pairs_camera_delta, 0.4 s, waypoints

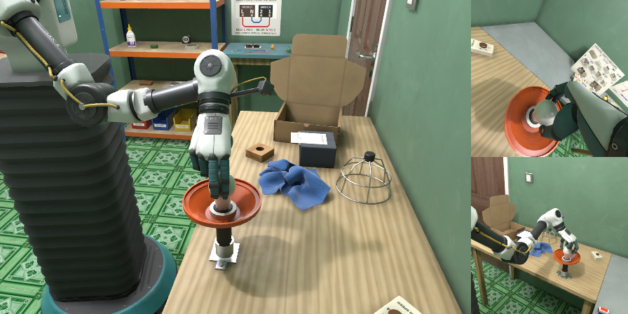R -28 52 681, 1 87 49, -5 49 -87, 52, tips 12 13 124, 24 80 126, 6 80 126, -10 43 56, -22 42 51. Base. Camera 574, -1 -87 -49

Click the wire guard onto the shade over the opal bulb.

position x=+0 y=-23 z=-12 rotation rx=+0.0 ry=+0.2 rz=+0.1 grip=+22 thumb thumb_x=+2 thumb_y=-10 thumb_z=+0 index index_x=+0 index_y=+12 index_z=+0 middle middle_x=+0 middle_y=+11 middle_z=+0 ring ring_x=+0 ring_y=-2 ring_z=+4 little little_x=+0 little_y=-1 little_z=+3 | base forward=+0 left=+0 turn_left=+0.0
